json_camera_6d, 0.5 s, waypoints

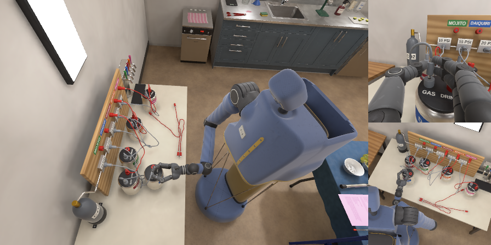R -196 335 1227, -98 8 -19, -17 -82 55, 10, tips 0 -15 176, 15 15 178, -15 19 178. Base. Camera 1460, 6 -57 -82
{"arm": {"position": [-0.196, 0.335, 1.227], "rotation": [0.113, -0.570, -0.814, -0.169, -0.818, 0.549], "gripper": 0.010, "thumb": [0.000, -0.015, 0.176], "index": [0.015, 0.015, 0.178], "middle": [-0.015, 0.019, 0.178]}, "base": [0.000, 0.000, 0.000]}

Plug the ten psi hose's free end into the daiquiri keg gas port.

{"arm": {"position": [-0.201, 0.340, 1.233], "rotation": [0.113, -0.570, -0.814, -0.170, -0.818, 0.549], "gripper": 0.000, "thumb": [0.000, 0.002, 0.168], "index": [0.015, 0.001, 0.173], "middle": [-0.015, 0.004, 0.173]}, "base": [0.000, 0.000, 0.000]}
